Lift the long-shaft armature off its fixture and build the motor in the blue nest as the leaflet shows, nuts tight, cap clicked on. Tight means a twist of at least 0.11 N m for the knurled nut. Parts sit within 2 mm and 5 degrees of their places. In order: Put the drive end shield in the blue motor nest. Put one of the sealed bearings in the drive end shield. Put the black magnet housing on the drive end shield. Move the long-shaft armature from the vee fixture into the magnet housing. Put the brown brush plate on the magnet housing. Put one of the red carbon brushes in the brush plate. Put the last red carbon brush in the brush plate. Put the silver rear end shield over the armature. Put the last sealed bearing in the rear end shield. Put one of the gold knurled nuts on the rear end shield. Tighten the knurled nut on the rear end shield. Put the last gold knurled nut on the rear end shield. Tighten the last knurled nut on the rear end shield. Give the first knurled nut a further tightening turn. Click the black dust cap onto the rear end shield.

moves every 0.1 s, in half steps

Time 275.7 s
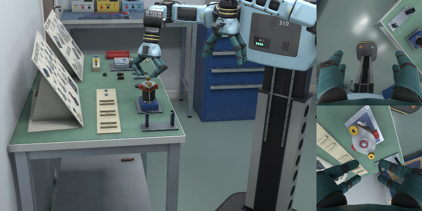C524 R491629614491597477593500462037t518473612i519526612m481526612r481474612e510582702 L557597576500600500420500560112t519566631i519434631m481434631r481566631e626560548

R476488640515500494500i500501500
R473494654517500493500
R471500659518500492500
R471514659518500492500e568464569
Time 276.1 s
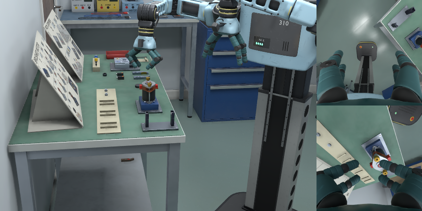C524 R486628637494599484593500462038t518473612i519527612m481527612r481473612e519575716 L557596576500600500420500560112t519566631i519434631m481434631r481566631e626560548

R471534655518500492500e563470558
R473560645517500493500e557478548
R477584637517500495500
R479598628516500496500
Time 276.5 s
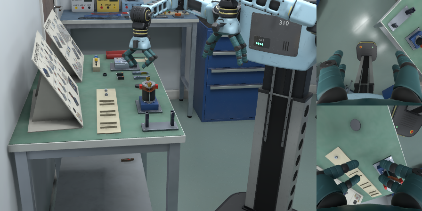C524 R482636659498600493593499462038t518473612i519527612m481527612r481473612e528571724 L557596576500600500420500560112t519566631i519434631m481434631r481566631e626560548

R481600616514500497500
R485596590510500498500
R491588562508500499500
R499572533
